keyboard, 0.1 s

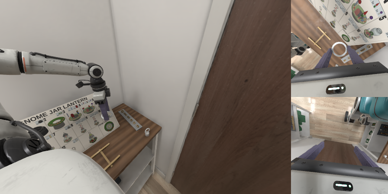R 378 212 -113, 0 100 0, -76 0 64, 128. L -229 389 435, 1 100 1, -26 -1 97, 66. Base. Head 40 32. Camera 588, 0 53 85, 100 0 0

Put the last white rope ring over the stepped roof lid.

L> a14 r20 s2 x10
